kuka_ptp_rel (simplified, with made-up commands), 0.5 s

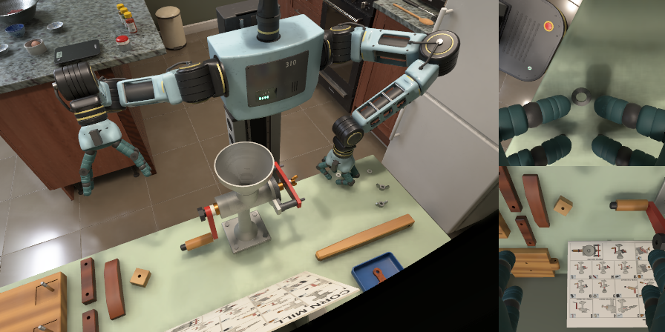R joints 115 122 -72 125 100 -100 -86, 300 -489 292, 50 0 -87, 0 100 0, 112, tips 19 -66 131, 19 66 131, -19 66 131, -19 -66 131. L joints 105 37 -128 130 -99 60 120, 323 122 -2, 0 0 -100, 87 49 0, 16, tips 19 16 109, 19 -16 109, -19 -16 109, -19 16 109. Torso joints 701. Base. Camera 835 -348 832, -62 21 -76, 37 93 -5

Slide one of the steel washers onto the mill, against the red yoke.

R: PTP_REL {A1 -0.02, A2 0.05, A3 -0.11, A4 0.07, A5 -0.06, A6 0.11, A7 -0.01}
L: PTP_REL {A1 -2.06, A2 0.78, A3 1.40, A4 -0.36, A5 -1.15, A6 1.22, A7 -0.24}
L: GRIP(9.3)
L: SET_thumb({thumb_x 0.0, thumb_y -4.8, thumb_z 0.5})
L: SET_index({index_x 0.0, index_y 5.2, index_z -0.2})
L: SET_middle({middle_x 0.0, middle_y 5.2, middle_z -0.1})
L: SET_ring({ring_x 0.0, ring_y -5.3, ring_z -0.2})
